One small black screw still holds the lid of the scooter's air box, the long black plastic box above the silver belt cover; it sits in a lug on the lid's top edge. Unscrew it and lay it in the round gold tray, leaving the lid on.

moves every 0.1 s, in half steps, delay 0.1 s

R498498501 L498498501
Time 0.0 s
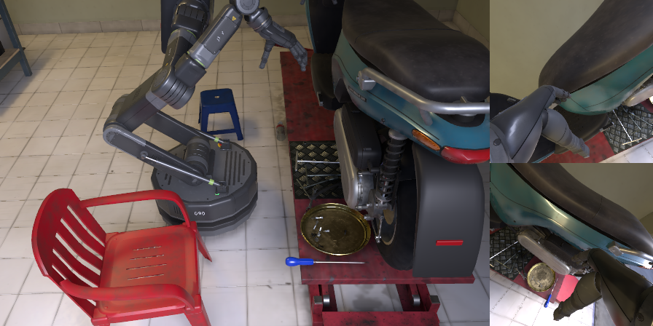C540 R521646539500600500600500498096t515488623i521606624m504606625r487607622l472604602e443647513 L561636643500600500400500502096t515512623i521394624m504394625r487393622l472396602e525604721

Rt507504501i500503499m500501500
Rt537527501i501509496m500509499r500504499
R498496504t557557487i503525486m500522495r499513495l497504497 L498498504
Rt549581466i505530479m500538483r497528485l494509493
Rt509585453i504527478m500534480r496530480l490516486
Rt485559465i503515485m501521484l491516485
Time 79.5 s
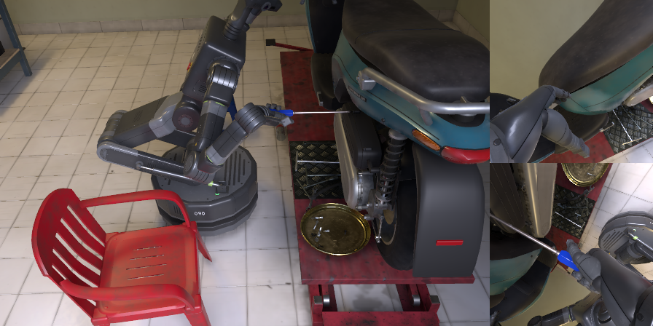C540 R521689558537486592513599509000t563597577i525541573m506538572r489535565l477537553e451729526 L561636643500600500400500502096t515512623i521394624m504394625r487393622l472396602e532631709

R501534499387500509500e484380461
R502532491390500509500l501500501e498392469
R501528484390500509500l502501498e508398473
R501520487420500506500e510426482
R503508494458500502500l501500497e508460491
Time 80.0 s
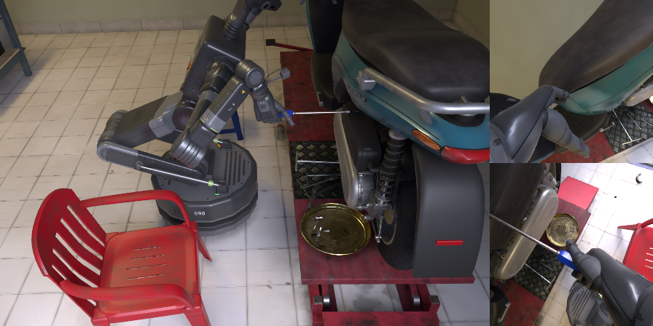C540 R521701556536566566511568427000t563597577i525541573m506538572r489535564l476537557e447702516 L561636643500600500400500502096t515512623i521394624m504394625r487393622l472396602e532630710

Rl500500496
R503496500497500500500l500501495
hold
R500496503l500502498
R493496502l500502501
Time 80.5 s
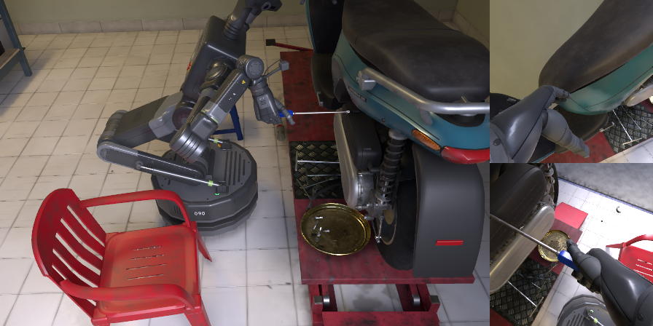C540 R521703554536577553511553416000t563597577i525541573m506538572r489535564l476537552e448697515 L561636643500600500400500502096t515512623i521394624m504394625r487393622l472396602e532631709

R488494505513500501500e478502507
R489482512555500495500e450514523
R494468519596500492500e435532533
R498460514621500487500e440544540
R499456507627500487500e451554540
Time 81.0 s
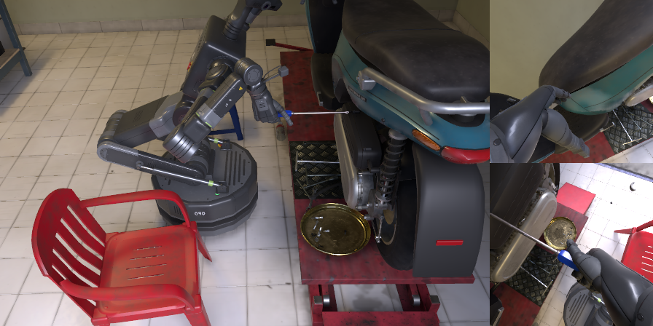C540 R520699557536557574511576436000t563597577i525541573m506538572r489535565l476538553e440700518 L561636643500600500400500502096t515512623i521394624m504394625r487393622l472396602e532630710

R499456499627500487500e465564539
R497456492625500486500
R496458483625502486500e481580545
R494464476623502489500e503614556
R496472472614500489500e531648570
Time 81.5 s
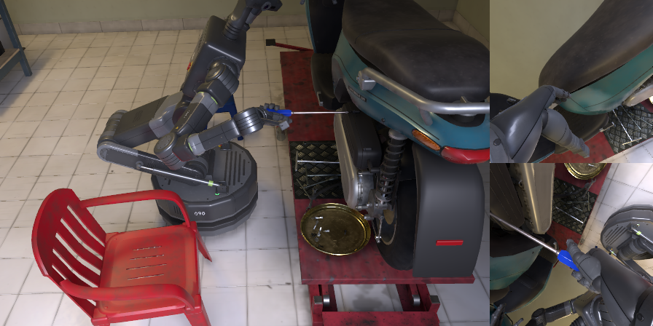C540 R519686557536463585514593535000t563597577i525541573m506538572r489535565l476539553e430715528 L561636643500600500400500502096t515512623i521394624m504394625r487393622l472396602e532630710

R496478472607500488500l500498502e565674595
R497486470608500490500l501498503e593684634
R497490468615500488500l501498504e610674674
R495498463621498487500l501499504e609638699
R494506465618498488500e591592704
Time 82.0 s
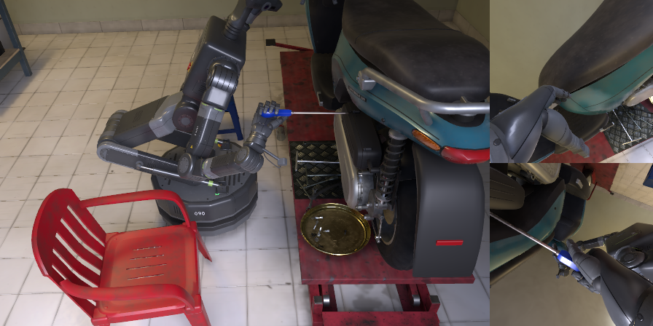C540 R519679546535408517516523596000t563597577i525541573m506538572r489535565l477536555e444755556 L561636643500600500400500502096t515512623i521394624m504394625r487393622l472396602e532630710

R494508473587498492500l500502500e561550651
R497502489542500495500e527518575
Re507504517
R497498500l499501496
Rl499501495
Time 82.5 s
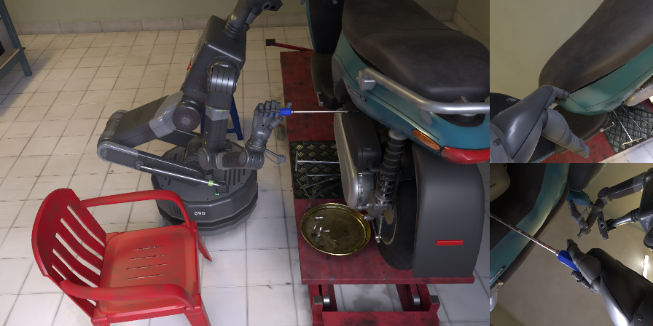C540 R519681539533414462515465593000t563597577i525541573m506538572r489535565l477537557e455767586 L561636643500600500400500502096t515512623i521394624m504394625r487393622l472396602e532630709

Rl499501494
R503498503l499501496
R506498503l500501499
R508496500l501500503
R509494505486500501500
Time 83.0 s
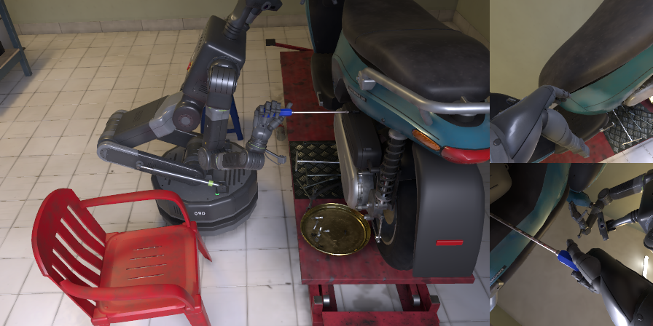C540 R520681539533413463515466593000t563597577i525541573m506538572r489535565l475538550e455768585 L561636643500600500400500502096t515512623i521394624m504394625r487393622l472396602e532630709

R505490518448500504500
R504490528413502508500l500500504
R505490534393502509500l500499505
R505496537390500509500l500500506e494440350
R505502539387500509500e499428360
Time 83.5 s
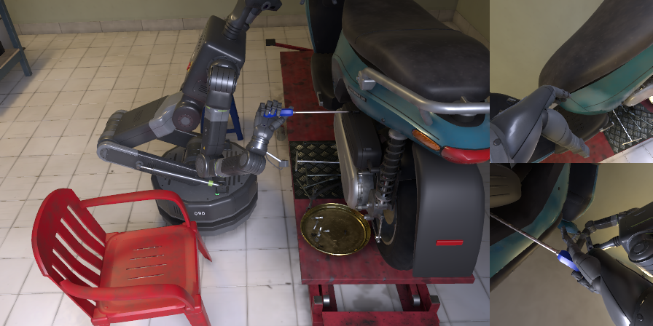C540 R521680545534406505516511598000t563597577i525541573m506538572r489535565l476537555e455763565 L561636643500600500400500502096t515512623i521394624m504394625r487393622l472396602e532630709

R505508537390502509500l501501500e500422374
R503514532390502509500l501502496e499414387
R504520528390502509500e487402395
R504526522387500509500l499500497e465384404
R502530518387500509500l499500496e451370416
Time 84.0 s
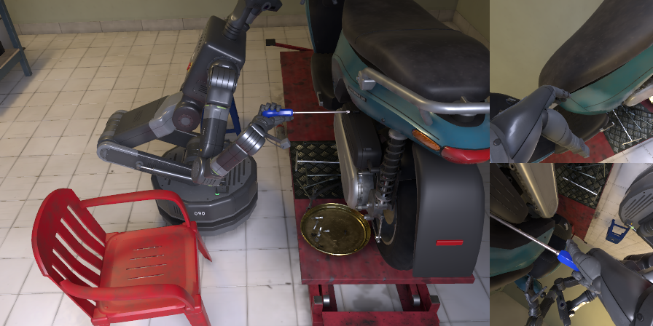C540 R521684556537448577515585551000t563597577i525541573m506538572r489535564l477537556e455744536 L561636643500600500400500502096t515512623i521394624m504394625r487393622l472396602e532631710

R502530513390500509500l498501496e452366433
R502532507389500511500l499502497e463372445
R501534499389500511500l500502499e476380457
R501534493387500509500l502501502e491390465
R499530486390500509500e500392473
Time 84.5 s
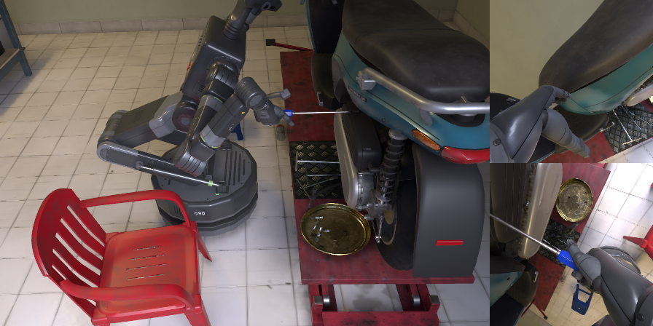C540 R521696558537531588512592463000t563597577i525541573m506538572r489535564l475538552e446714520 L561636643500600500400500502096t515512623i521394624m504394625r487393622l472396602e532631710

R501524484403500507500l501499503e506408478
R501510490442500505500l500498503e509444487
Rl500498504e507476495
hold
Rl500501501
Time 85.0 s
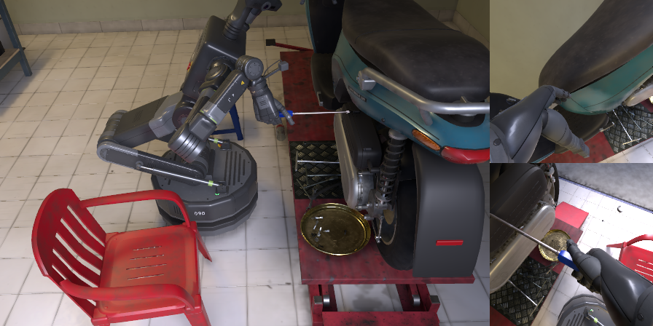C540 R521703554536576554511554416000t563597577i525541573m506538572r489535564l476536556e446698516 L561636643500600500400500502096t515512623i521394624m504394625r487393622l472396602e532631709

Rl500503498
R496498502
R489496503500500500500l500501498e486498504
R488488508535500497500l500500497e461508516
R492474517580500494500l500501496e441526527
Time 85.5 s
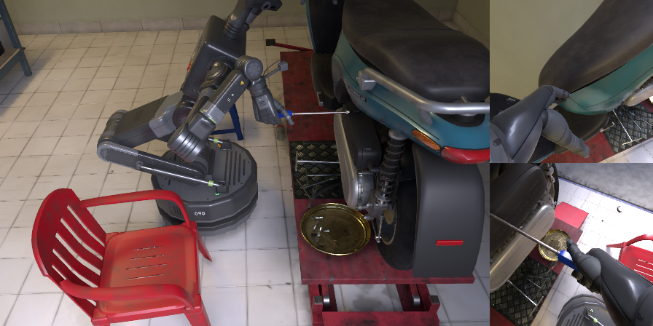C540 R520703555536576555512554417000t563597577i525541573m506538572r489535564l476537555e446698516 L561636643500600500400500502096t515512623i521394624m504394625r487393622l472396602e532630710

R497464516614500489500e438542539
R499456513625500489500e450550538
R499452504627500487500l500501501e464562537
R497454497625500489500
R496458486625502489500
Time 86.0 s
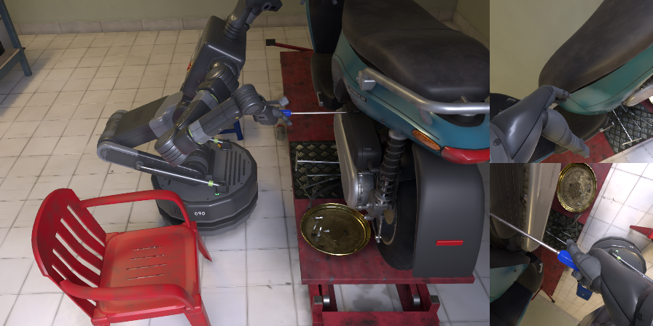C540 R519691559536499593513599496000t563597577i525541573m506538572r489535564l476538553e433707523 L561636643500600500400500502096t515512623i521394624m504394625r487393622l472396602e532630709

R496462478624502487500e493598550
R496468475613502488500e519630560
R496476475601500489500e545652573
R497482476592498491500e568660595
R496488472600500490500e594672635
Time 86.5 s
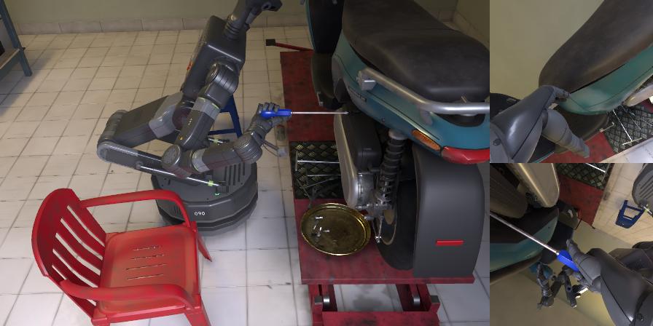C540 R519681551536419546516554583000t563597577i525541573m506538572r489535565l476538553e435740541 L561636643500600500400500502096t515512623i521394624m504394625r487393622l472396602e532631710

R495492466613500488500e610662674
R494502462623500489500e605632704
R494506465617498489500e588586699
R496506478577498491500e554540634
R497502492534500495500e523512558
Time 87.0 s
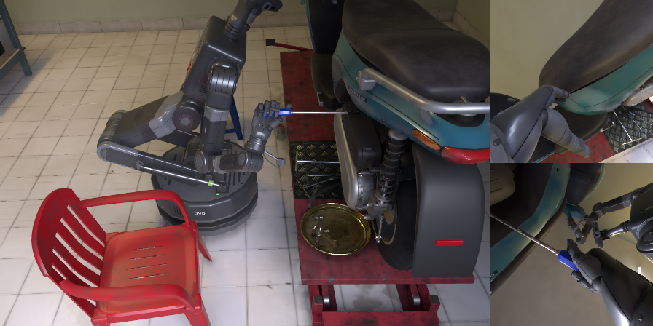C540 R519680540534411469516473595000t563597577i525541573m506538572r489535565l476538553e452766578 L561636643500600500400500502096t515512623i521394624m504394625r487393622l472396602e532631709

R497498497
hold
hold
hold
R499494501
R501494501
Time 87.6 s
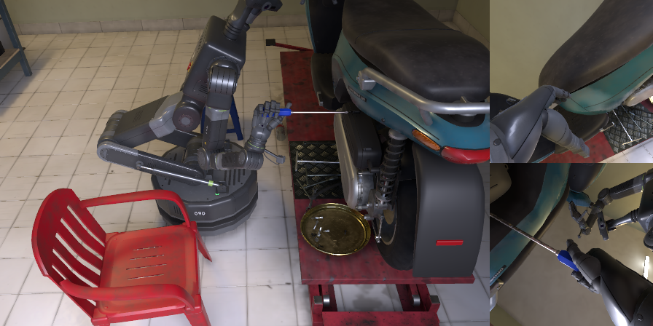C540 R519681539534414463516466593000t564597577i525541573m506538572r489535565l476538553e455768585 L561636643500600500400500502096t515512623i521394624m504394625r487393622l472396602e532630709

R504494501
R507496501
R509496502493500499500
R508492515460500502500
R504488528422500506500
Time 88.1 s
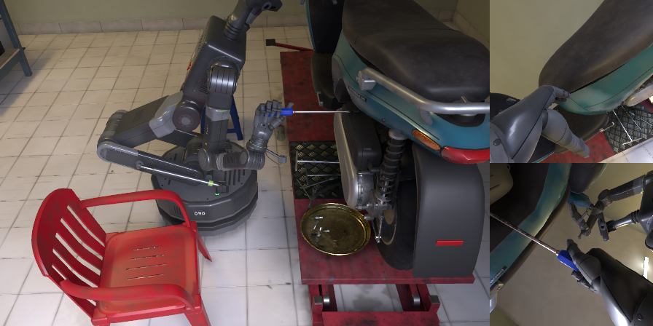C540 R520680539534412466515469594000t564597577i525541573m506538572r489535565l476538553e456768584 L561636643500600500400500502096t515512623i521394624m504394625r487393622l472396602e532630709

R506490535397502507500
R504494538390500509500l500499503e496442349
R505502539390502509500l501498504
R505506539390500509500l501498504
R505514534390500509500l501499503
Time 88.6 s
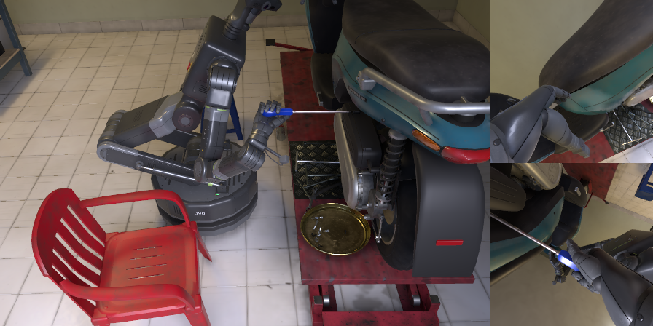C540 R521680550536416542516549586000t563597577i525541573m506538572r489535565l477536556e455757553 L561636643500600500400500502096t515512623i521394624m504394625r487393622l472396602e532630709

R505520531387500509500l500501501
R504526525387502509500l499503498e477394402
R503530521387500509500e460378413
R504532514389500511500l500501497e448366426
R502534507389500511500l500501497e456368442
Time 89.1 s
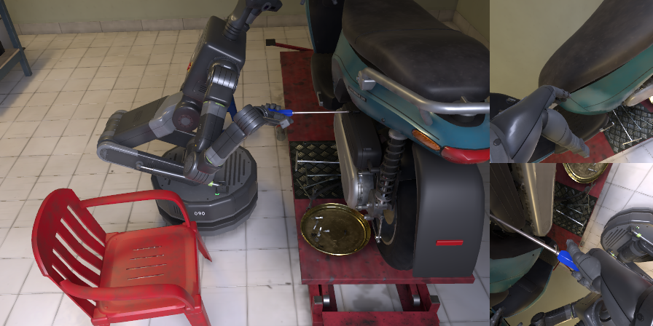C540 R521689558537483591514598513000t563597577i525541573m506538572r489535564l476537556e451734529 L561636643500600500400500502096t515512623i521394624m504394625r487393622l472396602e532631709

R501536501390500509500l500501496e469378456
R501536496387500509500e487384464
R501530487390500509500l500501499e497390470
R499528483394500510500l500500501e506402473
R501516487431500505500e509434484
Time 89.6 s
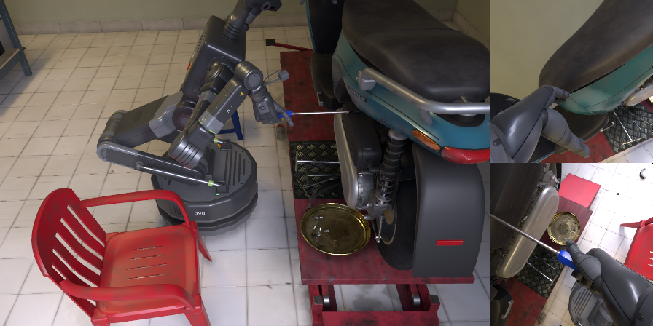C540 R521701556537563568512570429000t563597577i525541573m506538572r489535564l476538552e445706518 L561636643500600500400500502096t515512623i521394624m504394625r487393622l472396602e532631710

hold
hold
R503496500499500501500
R501496501
hold
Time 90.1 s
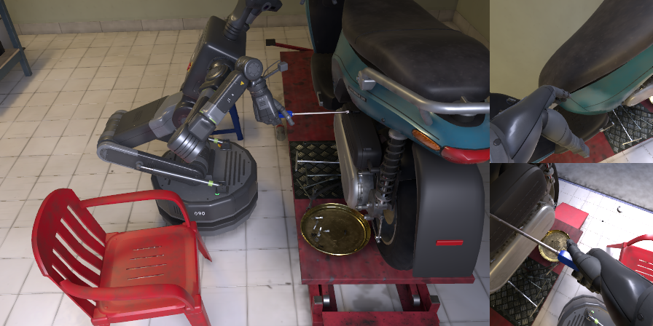C540 R521703554537576553511553416000t563597577i525541573m506538572r489535564l476537553e446698516 L561636643500600500400500502096t515512623i521394624m504394625r487393622l472396602e532631709

R499498501
R490498502e490500502
R486490506525500499500e467504513
R488476516569500495500e445518526
R495464520607500491500e438534536
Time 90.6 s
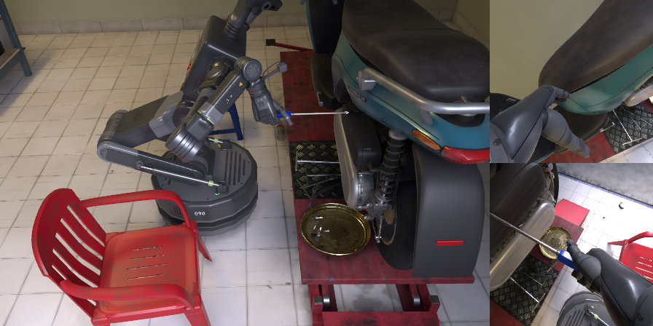C540 R519702556536571561511561422000t563597577i525541573m506538572r489535564l476537553e444698517 L561636643500600500400500502096t515512623i521394624m504394625r487393622l472396602e532630710

R499458516620498489500
R500454506624500487500e461558538
R499452499625500486500e468564539
R497454489624500487500
R496458480625500489500e490586544
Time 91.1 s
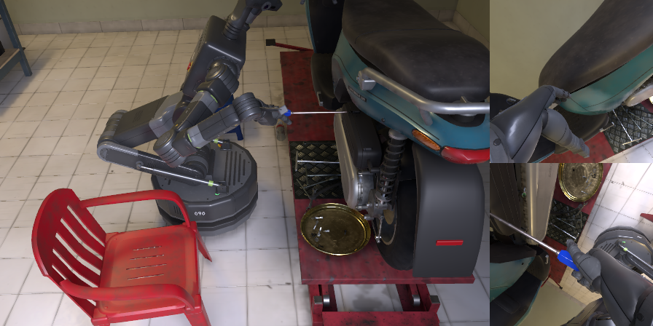C540 R519689559537486592514599510000t563597577i525541573m506538572r489535564l476537553e431709525 L561635643500600500400500502096t515512623i521394624m504394625r487393622l472396602e532630710

R497464473620500489500e516622554
R494474473607500488500e537648570
R496482475597500490500e565666593
R496486472600500490500e592676628
R495490466610500488500e613668668
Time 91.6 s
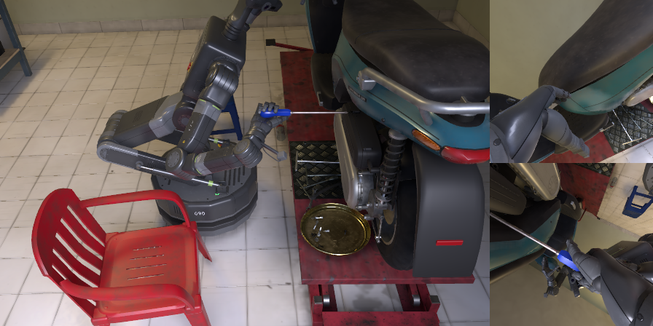C540 R519680550536417542516550585000t563597577i525541573m506538572r489535564l476537553e434739540 L561636643500600500400500502096t515512623i521394624m504394625r487393622l472396602e532631709

R494498462621498487500e612638699
R495504463621498487500e595592706
R494508473586498491500e560548650
R497504489539500495500
hold
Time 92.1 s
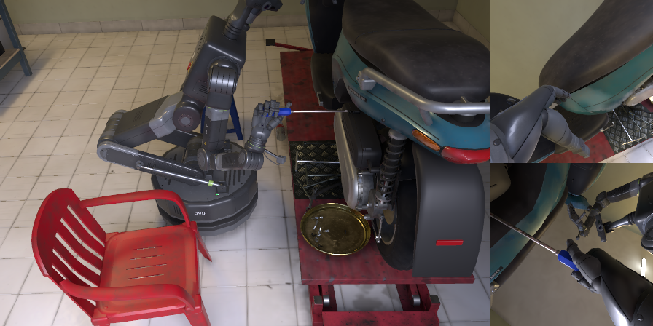C540 R519681539533413464515467593000t563597577i525541573m506538572r489535564l476537553e454767584 L561636643500600500400500502096t515512623i521394624m504394625r487393622l472396602e532630709

hold
hold
R499498501
hold
R501500501
R504498501
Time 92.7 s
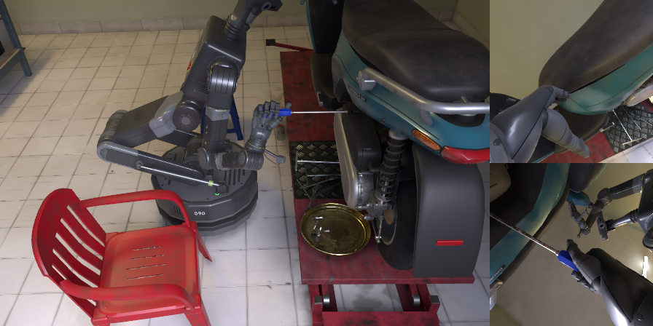C540 R519681539533413463515466593000t563597577i525541573m506538572r489535564l476537553e455768586 L561636643500600500400500502096t515512623i521394624m504394625r487393622l472396602e532630709

R509498502
R509494502494500500500
R506492514460500502500
R504488525422500506500
R505490534396502509500
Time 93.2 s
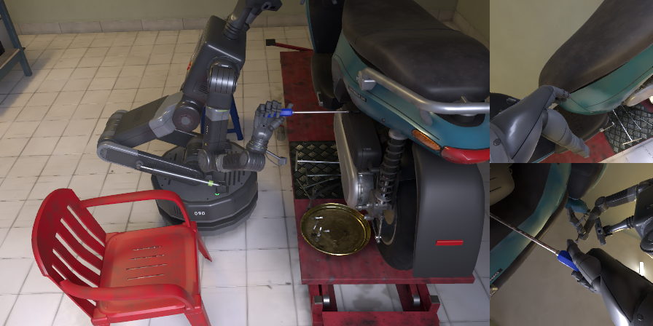C540 R520680541533409476515480597000t563597577i525541573m506538572r489535564l476537553e456767582 L561636643500600500400500502096t515512623i521394624m504394625r487393622l472396602e532630709

R505492537390502509500e494444347
R505500537389502508500e497432356
R505506537387500509500e501422367
R505512534390500509500e499416381
R503516530389500511500e485402390
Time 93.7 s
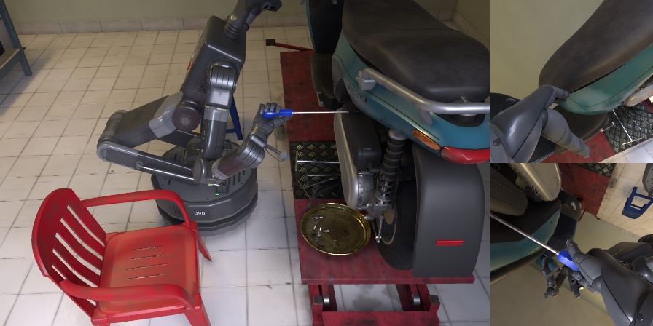C540 R520682552536426557515564575000t563597577i525541573m506538572r489535564l476537553e455754548 L561636643500600500400500502096t515512623i521394624m504394625r487393622l472396602e532631709

R504524525390502509500e470390401
R503526521387500509500e452372412
R504530514387500509500e450366426
R502532507389500511500e461370441
R501534501390500509500e469378456
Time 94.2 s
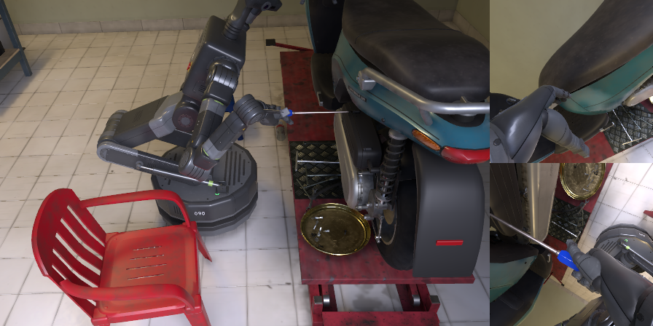C540 R520691558537500593513599494000t563597577i525541573m506538572r489535564l476537553e449727525 L561635643500600500400500502096t515512623i521394624m504394625r487393622l472396602e532630709

R501532496389500511500e479386463
R499530489389500511500e494386471
R501526484396500509500e504400474
R501514487429500504500e506434484
R501504496466500502500e507466495
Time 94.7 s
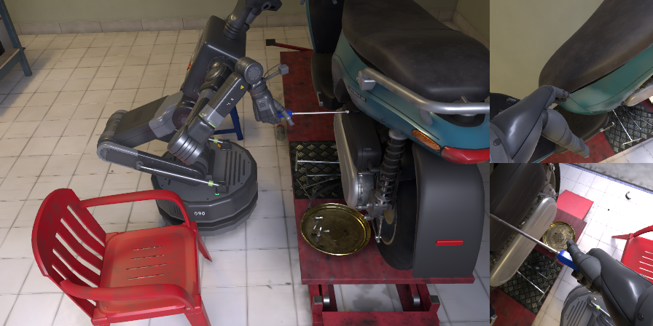C540 R520702555536573559512559420000t563597578i525541573m506538572r489535564l476537553e445701517 L561636643500600500400500502096t515512623i521394624m504394625r487393622l472396602e532631709

hold
hold
hold
R499498501
R496498502e490494505
R492498500e486494506
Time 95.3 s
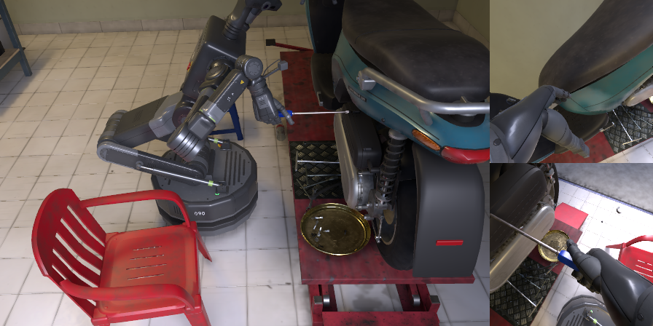C540 R520703554536577553512553416000t563597577i525541573m506538572r489535564l476537553e446697516 L561636643500600500400500502096t515512623i521394624m504394625r487393622l472396602e532630709

R487496502e483494507
R482496502
R480496504
R486498504
hold
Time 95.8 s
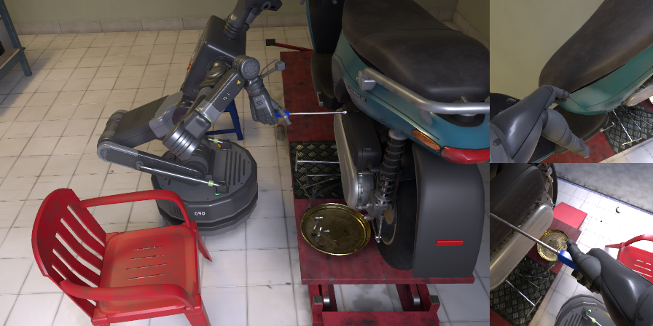C540 R517703554536577553511553416000t563597577i525541573m506538572r489535564l476537553e441697517 L561636643500600500400500502096t515512623i521394624m504394625r487393622l472396602e532630710

hold
R497496503
hold
R490496499501500499500
R476498494506500500500e460504521
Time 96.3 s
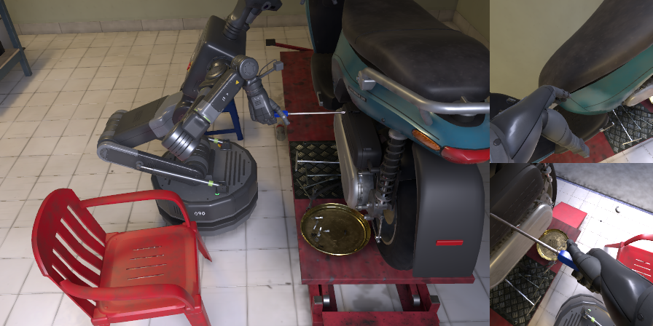C540 R517703554536577553512553416000t563597577i525541573m506538572r489535564l476537553e441697517 L561636643500600500400500502096t515512623i521394624m504394625r487393622l472396602e532630710

R465510479510500498500e430512542
R463530464515500498500e407516562
R467558447518500498500e405526573
R472588432517500499500e418530574
R476610425513500498500
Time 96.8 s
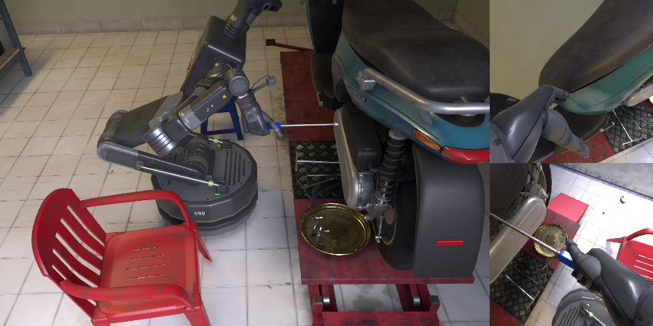C540 R510710546535570562512562423000t563597577i525541573m506538572r489535564l476537553e424700527 L561636643500600500400500502096t515512623i521394624m504394625r487393622l472396602e532631709

R479618425508500497500
R482622430499502499500
R485624433489502501500
R489624437479502503500
R491622438472502502500
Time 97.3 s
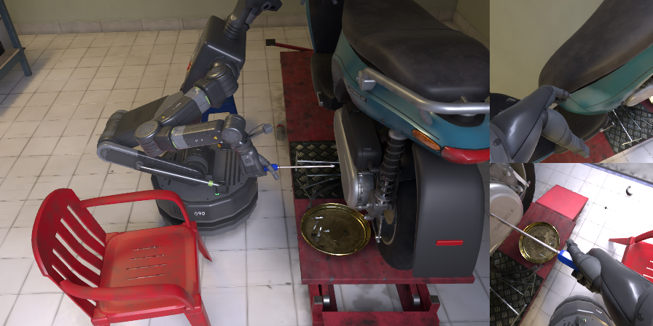C540 R507743527536570562512563423000t563597577i525541573m506538572r489535564l476537553e412710541 L561636643500600500400500502096t515512623i521394624m504394625r487393622l472396602e532631710

R494622441466502502500
R492624442465500503500
R494622444465500503500e506532511
R494622441466500502500e509538511
R497620441463502502500e518548510
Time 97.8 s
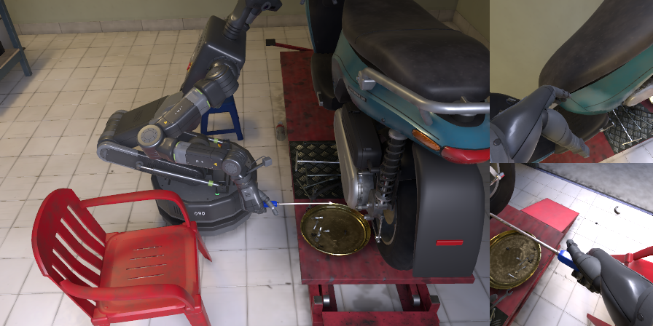C540 R506771513535582545512544411000t563597577i525541573m506538572r489535564l476537553e412716544 L561636643500600500400500502096t515512623i521394624m504394625r487393622l472396602e532631710

R501620439458502502500
R514608440448500504500
R531588442437498508500
R548562446428496508500
R555548450425498508500
